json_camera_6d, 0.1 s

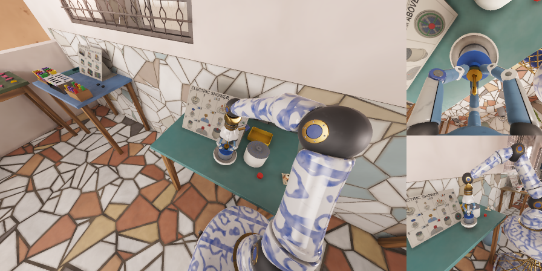R 124 58 722, 0 67 74, -24 72 -65, 23, tips 0 -19 146, 17 10 146, -17 10 147. Base. Camera 1527, 0 -66 -75
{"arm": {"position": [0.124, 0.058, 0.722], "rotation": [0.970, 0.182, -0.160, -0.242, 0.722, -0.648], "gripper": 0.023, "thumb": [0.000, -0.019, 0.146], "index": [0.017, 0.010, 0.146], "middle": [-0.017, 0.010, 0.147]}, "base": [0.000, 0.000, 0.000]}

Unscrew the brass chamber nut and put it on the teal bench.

{"arm": {"position": [0.124, 0.056, 0.721], "rotation": [0.968, 0.187, -0.165, -0.250, 0.722, -0.645], "gripper": 0.010, "thumb": [0.000, -0.020, 0.146], "index": [0.018, 0.010, 0.146], "middle": [-0.017, 0.011, 0.147]}, "base": [0.000, 0.000, 0.000]}
